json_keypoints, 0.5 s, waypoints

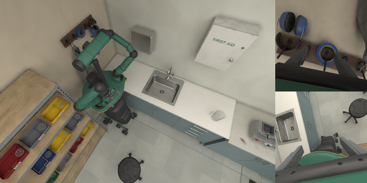R 323 -180 1650, 21 19 -96, -1 -98 -20, 110. L -294 382 1734, -94 2 -34, 1 -100 -8, 80. Base. Camera 729 -506 2669, -23 42 -88, 89 45 -2
{"right": {"points": [298.1, -203.2, 1765.0, 323.9, -116.3, 1663.1, 322.5, -243.6, 1637.0]}, "left": {"points": [-181.5, 379.9, 1774.7, -294.1, 332.4, 1730.4, -294.9, 431.9, 1738.2]}, "base": [0.0, 0.0, 0.000]}

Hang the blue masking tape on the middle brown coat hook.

{"right": {"points": [296.9, -203.3, 1765.3, 322.7, -116.4, 1663.3, 321.4, -243.7, 1637.2]}, "left": {"points": [-183.3, 379.3, 1774.1, -295.7, 332.1, 1729.1, -296.6, 431.5, 1737.7]}, "base": [0.1, 0.0, 0.000]}
